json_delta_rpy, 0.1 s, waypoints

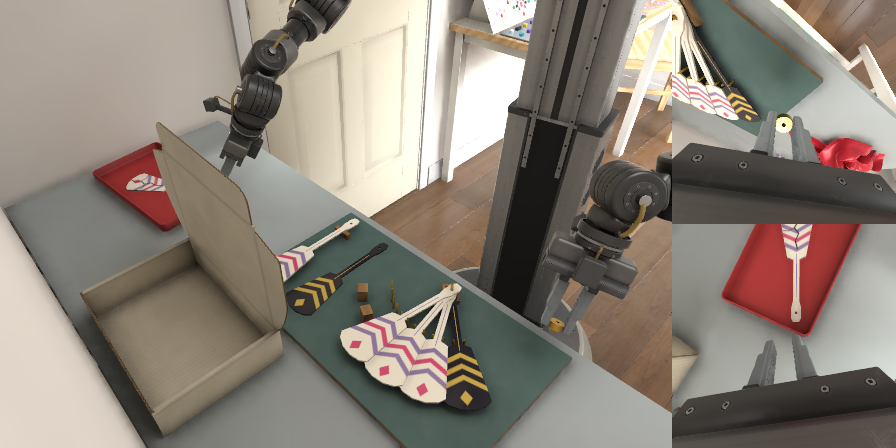R 458 -517 88, 27 -42 -86, -84 -55 0, 23. L 443 212 102, 46 -6 -88, -18 97 -16, 20. Base. Camera 1000 286 705, -57 -51 -64, -63 77 -5

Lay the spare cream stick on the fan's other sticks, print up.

{"right": {"position": {"x": -3.1, "y": 74.9, "z": -1.5}, "rotation": {"roll": 0.1, "pitch": 0.0, "yaw": 13.3}}, "left": {"position": {"x": 0.0, "y": 0.6, "z": -0.8}, "rotation": {"roll": -0.2, "pitch": 0.5, "yaw": 0.0}, "grip": 0.00}}
